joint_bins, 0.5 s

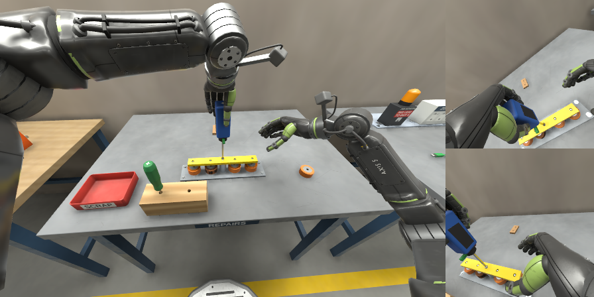R joints 43 53 -19 113 -101 68 -124, 496 -183 158, 1 75 -67, 100 -1 1, 73, tips 15 3 125, 21 91 126, 4 91 125, -12 92 122, -28 93 108. L joints 125 10 -97 87 88 -83 79, 496 -42 247, 1 0 -100, -100 -2 -1, 36, tips 16 -21 124, 21 -72 125, 4 -72 125, -13 -71 121, -28 -68 109. Torso joints 305. Base. Head -4 41. Camera 105 -8 462, 76 -5 -65, -7 -100 0

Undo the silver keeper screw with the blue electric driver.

128 128 128 128 128 128 128 193 128 128 128 128 128 128 128 128 128 128 128 128 128 128 128 130 127 130 125 130 126 125 56 127 128 128 128 128 128 128 128 128 128 128 128 128 128 128 128 128 128 128 128 128
